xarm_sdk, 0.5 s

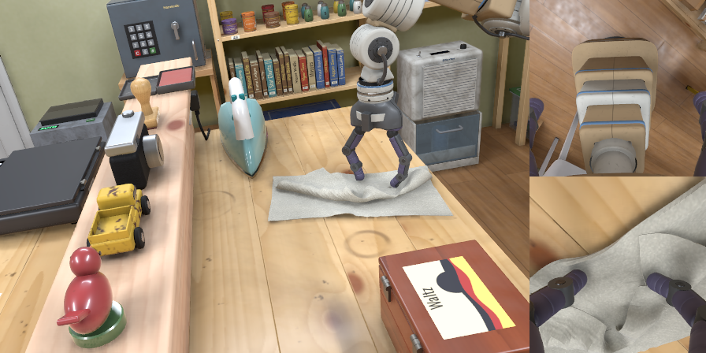R 455 -332 16, 5 3 -100, -14 99 2, 52, tips 0 -35 146, 0 33 147. L 283 -24 61, 0 0 -100, 0 -100 0, 126, tips 0 75 146, 0 -74 147. Camera 1129 125 474, -58 -66 -47, -69 71 -14
right.set_servo_cartesian([455.3, -332.1, 16.3, 178.9, 3.2, -172.2])
right.set_gripper_position(348)
right.move_thumb(0.0, -35.0, 145.8)
right.move_index(0.0, 33.2, 146.6)
left.set_servo_cartesian([283.0, -24.2, 61.0, -179.9, 0.1, 0.1])
left.set_gripper_position(850)
left.move_thumb(0.0, 74.6, 146.0)
left.move_index(0.0, -74.0, 146.6)

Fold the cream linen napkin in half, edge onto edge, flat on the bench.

right.set_servo_cartesian([452.7, -328.3, 14.4, 179.3, 3.1, -172.1])
right.set_gripper_position(527)
right.move_thumb(0.0, -48.1, 145.6)
right.move_index(0.0, 46.9, 145.5)
left.set_servo_cartesian([283.1, -24.5, 61.0, -179.9, 0.1, 0.1])
